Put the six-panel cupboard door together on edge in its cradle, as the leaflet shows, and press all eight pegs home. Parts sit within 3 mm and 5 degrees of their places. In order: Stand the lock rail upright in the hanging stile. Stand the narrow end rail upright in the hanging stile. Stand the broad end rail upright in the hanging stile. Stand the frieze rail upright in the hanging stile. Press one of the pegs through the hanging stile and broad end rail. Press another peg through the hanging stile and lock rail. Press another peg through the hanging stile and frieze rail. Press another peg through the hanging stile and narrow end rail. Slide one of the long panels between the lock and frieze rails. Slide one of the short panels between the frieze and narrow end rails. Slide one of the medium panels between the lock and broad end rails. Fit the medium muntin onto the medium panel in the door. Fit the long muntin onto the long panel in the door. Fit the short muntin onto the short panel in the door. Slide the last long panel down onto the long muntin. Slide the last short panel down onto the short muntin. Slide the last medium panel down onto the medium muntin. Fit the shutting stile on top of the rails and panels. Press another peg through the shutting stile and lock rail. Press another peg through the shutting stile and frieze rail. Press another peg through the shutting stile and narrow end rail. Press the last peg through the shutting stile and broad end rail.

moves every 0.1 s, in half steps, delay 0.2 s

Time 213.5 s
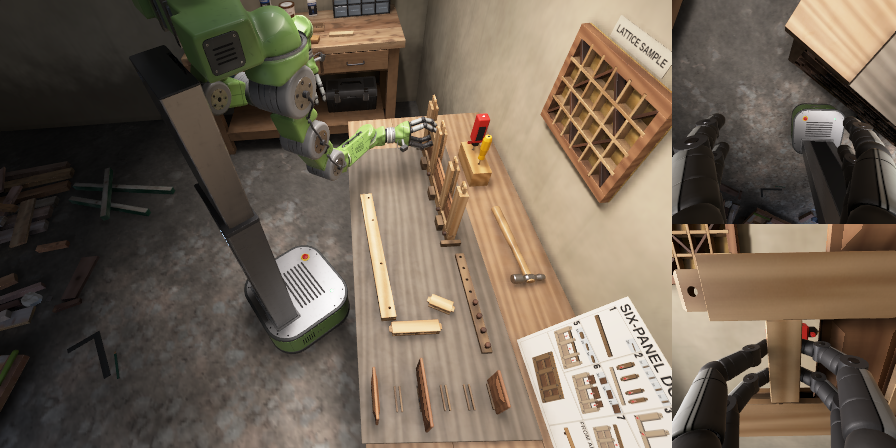C551 R573701513600501501499600499025t519480646i518521646m482521646r482480646e474674449 L455689577500600500558500418126t518574647i518426647m482426647r482574647e411647517

Ri500501500m500501500
Ri500501500
Ri500501499m500501499
R496498498500500512500
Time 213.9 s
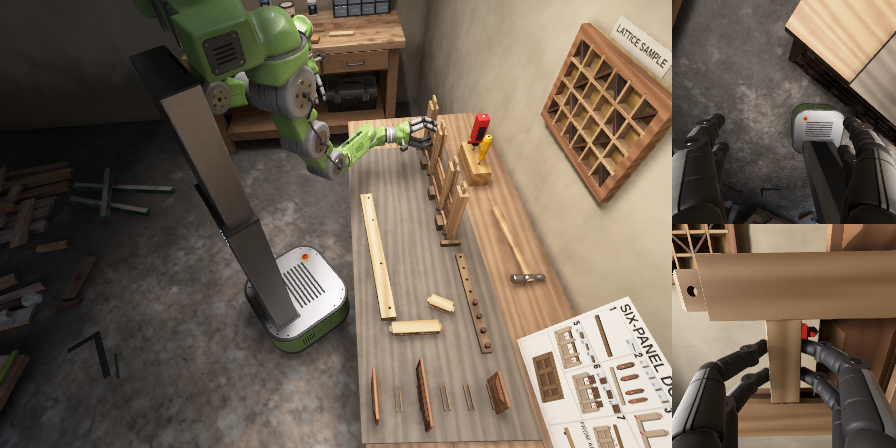C551 R573701513600501501499600499029t519478646i518523646m482523646r482478646e474674449 L455689577500600500558500418126t518574647i518426647m482426647r482574647e411647517

R493496497500500526500
R492494498500500533500
R492496498500500531500
R492500498500500526500i500499500
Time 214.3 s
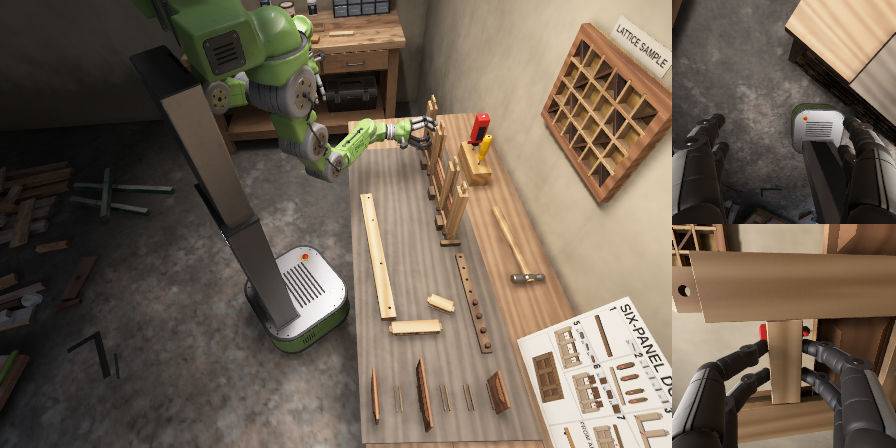C551 R573701513599513501487599499031t519477646i518524645m482524645r482478646e473675448 L455689577500600500558500418126t518574647i518426647m482426647r482574647e411647517

R494506499501500521500i500498500m500498500
R497514499500500512500
R499522498t500500499
R498522497i500498500m500498500
